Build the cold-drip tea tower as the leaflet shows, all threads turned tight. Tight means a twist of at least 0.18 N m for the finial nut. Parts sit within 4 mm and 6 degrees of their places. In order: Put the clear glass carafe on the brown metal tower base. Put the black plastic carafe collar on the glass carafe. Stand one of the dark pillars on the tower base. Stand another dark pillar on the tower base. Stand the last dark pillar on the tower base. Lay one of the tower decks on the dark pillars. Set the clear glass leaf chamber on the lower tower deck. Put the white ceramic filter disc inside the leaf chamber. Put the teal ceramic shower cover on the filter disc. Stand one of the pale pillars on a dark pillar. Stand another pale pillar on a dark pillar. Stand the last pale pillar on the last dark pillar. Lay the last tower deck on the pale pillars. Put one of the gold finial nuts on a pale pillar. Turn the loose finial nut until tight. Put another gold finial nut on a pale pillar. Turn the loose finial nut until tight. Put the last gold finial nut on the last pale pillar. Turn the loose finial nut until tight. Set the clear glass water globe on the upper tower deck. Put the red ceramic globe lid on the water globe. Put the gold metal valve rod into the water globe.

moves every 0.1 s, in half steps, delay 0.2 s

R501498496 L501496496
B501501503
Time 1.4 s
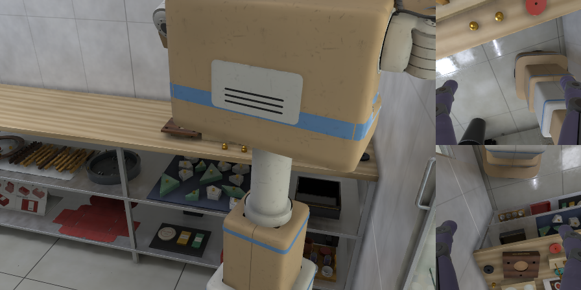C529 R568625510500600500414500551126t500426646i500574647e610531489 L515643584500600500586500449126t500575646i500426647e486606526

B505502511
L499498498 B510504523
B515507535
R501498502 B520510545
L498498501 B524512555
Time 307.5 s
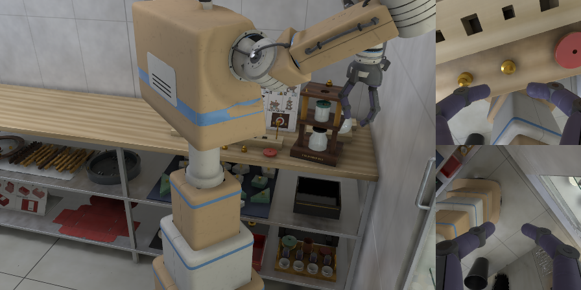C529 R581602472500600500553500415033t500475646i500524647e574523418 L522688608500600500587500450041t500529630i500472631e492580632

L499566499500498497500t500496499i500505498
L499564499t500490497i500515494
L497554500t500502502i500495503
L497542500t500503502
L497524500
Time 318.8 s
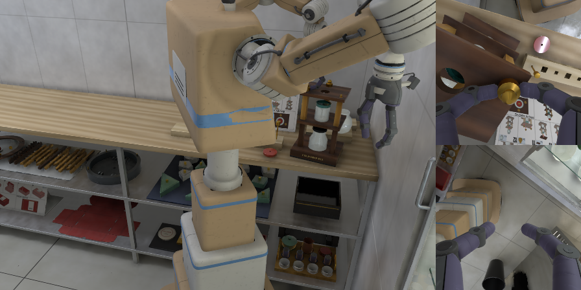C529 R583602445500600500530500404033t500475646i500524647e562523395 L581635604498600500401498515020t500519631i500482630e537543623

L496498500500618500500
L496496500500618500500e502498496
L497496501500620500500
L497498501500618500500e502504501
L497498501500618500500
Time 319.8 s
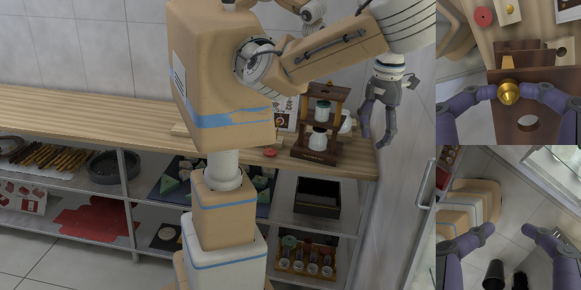C529 R583602445500600500530500404033t500475646i500524647e562523395 L581636604501600502565498576020t500519630i500482630e536541623

L497496501501616498500e497506505
L497496501501618498500
L497498501500620500500e501508503
L498498499500618500500
L498496499500618500500e500502500
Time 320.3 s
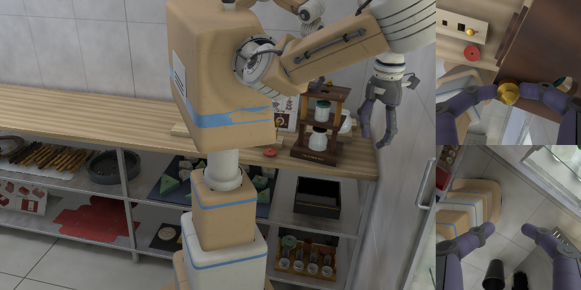C529 R583602445500600500530500404033t500475646i500524647e562523395 L581636604502600500598498481020t500519630i500482630e535541625

L498496499501618498500
L497498501498616499500e503506499
L497498501498618499500
L497498501500618500500
L498496499501618498500
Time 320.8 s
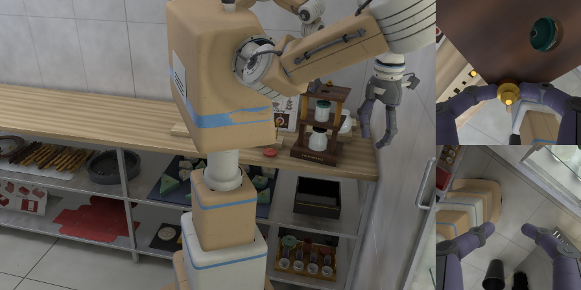C529 R583602445500600500530500404033t500475646i500524647e562523395 L581636604501600498532497405020t500519630i500482630e534542625

L496496498500612500500i500507498
L496496498500572500500
hold
L497498501498504499500
hold
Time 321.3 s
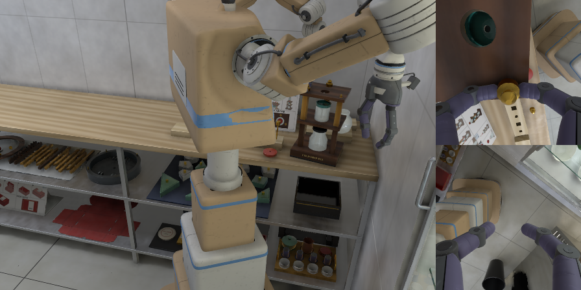C529 R583602445500600500530500404033t500475646i500524647e562523395 L581636604499600498450498413021t500519630i500482630e536538622

L497498501500500500500
hold
Lt500496497i500506498
L497498501503500499500t500499499i500502499
L497496501504492500500t500501500i500499500
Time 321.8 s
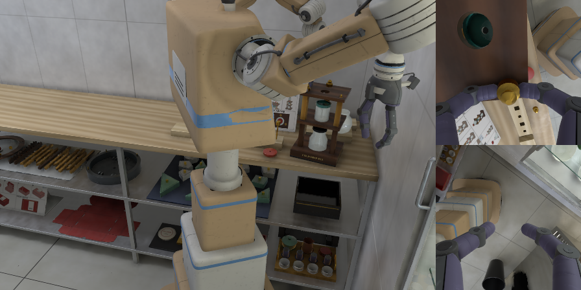C529 R583602445500600500530500404033t500475646i500524647e562523395 L581636604499600498450498414020t500519630i500482630e536539622

L497496501504452500500t500503500i500497500
L496498500503406499500t500503500i500496500
L495498502500382500500
L495498502500378500500t500502500
L496498500500376500500
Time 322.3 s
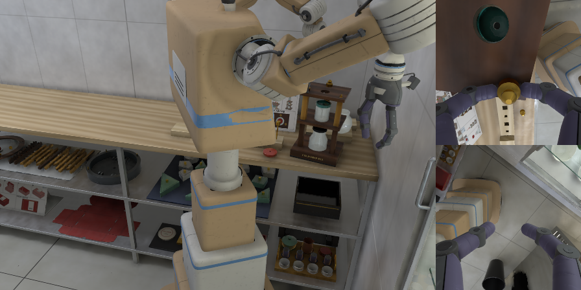C529 R583602445500600500530500404033t500475646i500524647e562523395 L581636604500600500492500400027t500522630i500479630e536541623

L496498498500376500500
L496498500500374500500i500500501
L496496500502376501500e504512500
L496496498502378501500e505498494
L497498496501378498500
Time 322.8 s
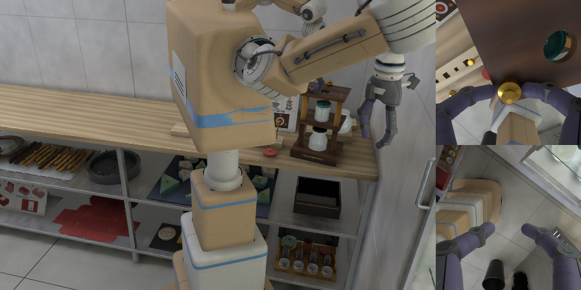C529 R583602445500600500530500404033t500475646i500524647e562523395 L581636604500600500586500449030t500524630i500477630e535546626

L496498498501376498500e505502496
L496496498500374500500
L498496499500376500500e506496492
L498498499500376500500
L498498499500376500500e505500494
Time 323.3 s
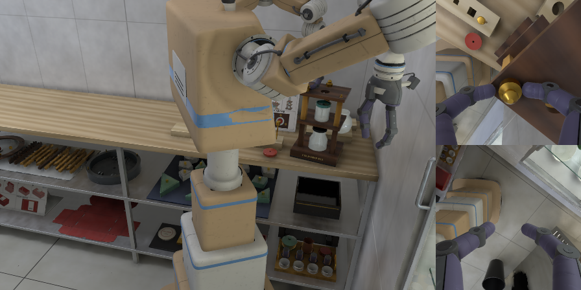C529 R583602445500600500530500404033t500475646i500524647e562523395 L581635604500600500584500554030t500524630i500477631e536546625

L498498499500376500500e502496496
L498496499501376498500
L497496501501374498500e505500496
L497498501500378500500
L499496502500376500500e506496492
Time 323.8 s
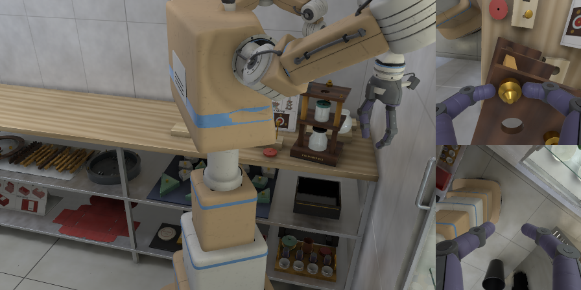C529 R583602445500600500530500404033t500475646i500524647e562523395 L581635604500600501489499599030t500524630i500477631e536546625

L499498502500374500500
L499496502501378498500e502498496
L497498501501378498500
L497496501500378500500e501498498
L496498503498376499500e501496498
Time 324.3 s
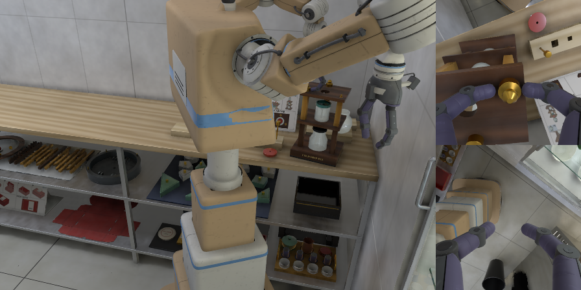C529 R583602445500600500530500404033t500475646i500524647e562524395 L581635604500600501406499534030t500524630i500478631e536546625

L496496503501384498500
L496498500500426500500
L497498501500470500500
hold
hold
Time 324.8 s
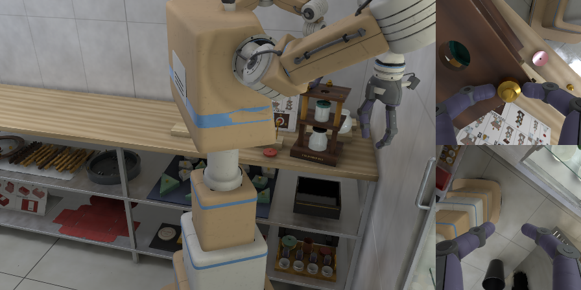C529 R583602445500600500530500404033t500475646i500524647e562523395 L581635604499600500414499449030t500524630i500478631e536546625

Lt500494500i500505500
L498496499499504497500
Li500505500
L498498499500506500500t500502500i500501500
L497498501500514500500t500500498i500504497
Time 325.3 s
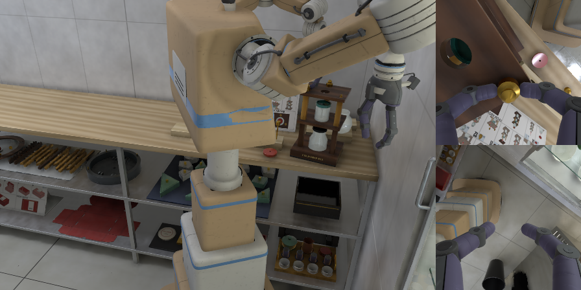C529 R583602445500600500530500404033t500475646i500524647e562523395 L581635604501600500414501449023t500520631i500481631e535546626

L497498501500528500500t500497497i500507496
L496498500500564500500t500494497i500509496
L496496498500598500500
L497496496500616500500t500494498i500508497e504478488
L496496498500622500500
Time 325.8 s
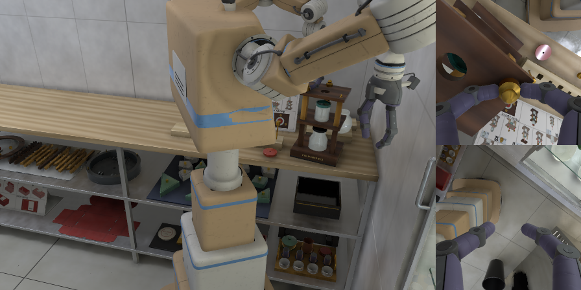C529 R583602445500600500530500404033t500475646i500524647e562523395 L581635604500600500400500490021t500520629i500483630e535545625

L496496498500620500500
L496498498500618500500i500509496
L496498498500620500500
L497496501500622500500e503496495
L497496501500624500500e503504499
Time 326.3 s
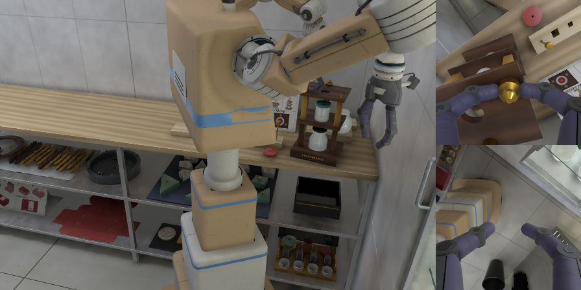C529 R583602445500600500530500404033t500475646i500524647e562523395 L581635604500600500445500583020t500520630i500483630e536541623

L496498500500620500500
L496498500501620498500e503504499
L496496500501622498500
L496498500500622500500e503506499
L497496501500620500500
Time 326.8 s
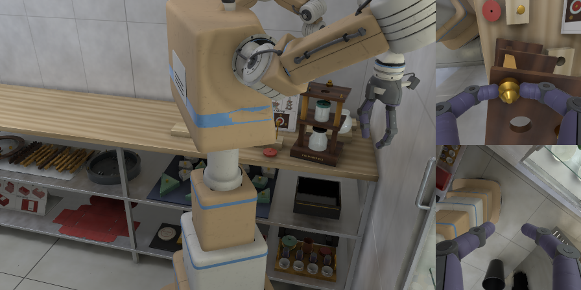C529 R583602445500600500530500404033t500475646i500524647e562523395 L581635604500600500549500587020t500520630i500483630e535541623

L497498501500620500500e504504497
L497496501501622498500
L497498501501624498500e503504499
L497496501500624500500
L497498501500622500500e503506499
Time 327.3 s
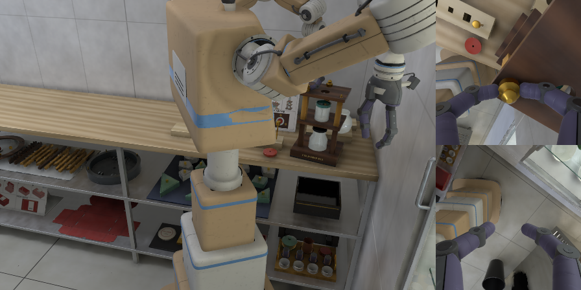C529 R583602445500600500530500404033t500475646i500524647e562523395 L581635604500600500600500498020t500520630i500483630e535541623

L497498501501622498500
L497498501501622498500e503504499
L497496501500624500500
L497496501500622500500e503504499
L497496501500620500500
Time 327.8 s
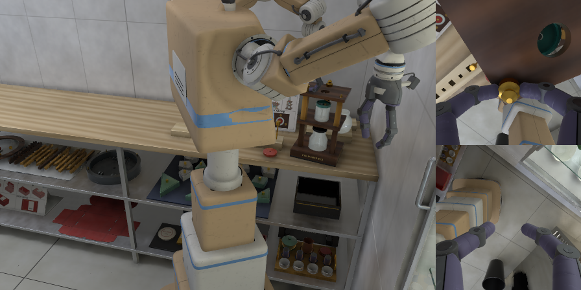C529 R583602445500600500530500404033t500475646i500524647e562523395 L581635604500600500543500410020t500520630i500483630e536541623

L497498501500622500500
L498498499500612500500
L498496499500574500500
hold
hold
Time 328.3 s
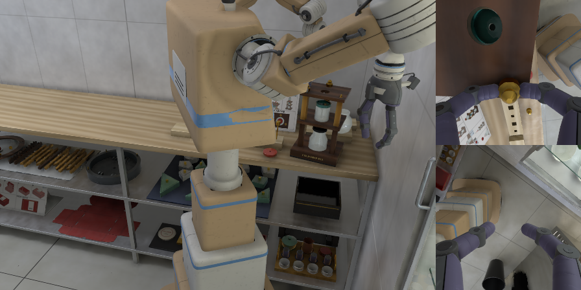C529 R583602445500600500530500404033t500475646i500524647e562523395 L581635604500600500451500413020t500520630i500483630e536539622

hold
L497496501501500498500t500497498i500504498
L497496501499492497500t500499500i500501500
L497496501498452499500t500502500i500498500
L496498500500406500500t500504500i500496500
L496498500500380500500
